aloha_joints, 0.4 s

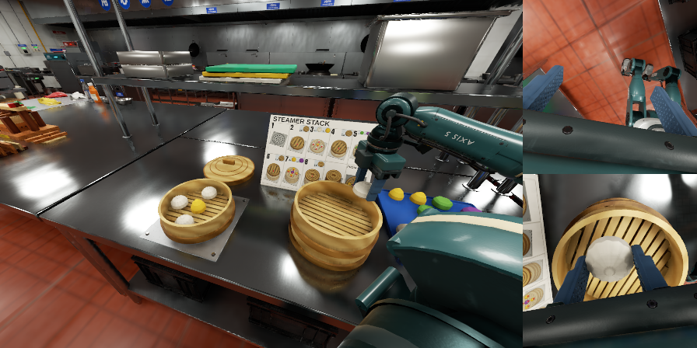R joints 88 105 -74 117 -83 103 -48, 279 -486 977, 0 -1 -100, -88 47 0, 53. L joints -4 136 19 85 136 -103 10, 372 403 1208, 0 0 -100, 0 -100 0, 110. Torso joints 336. Base. Head -32 34. Camera 104 -47 1283, 70 -44 -56, -53 -85 0
[-0.070, 2.366, 0.336, 1.488, 2.366, -1.795, 0.183, 1.00, 1.533, 1.825, -1.289, 2.050, -1.456, 1.791, -0.846, 0.48, 0.336, 0.000, 0.000, 0.000, -0.558, 0.594]

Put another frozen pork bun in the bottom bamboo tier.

[-0.070, 2.366, 0.336, 1.488, 2.366, -1.795, 0.183, 1.00, 1.518, 1.527, -1.244, 2.056, -1.445, 1.818, -0.453, 0.39, 0.336, 0.000, 0.000, 0.000, -0.557, 0.594]
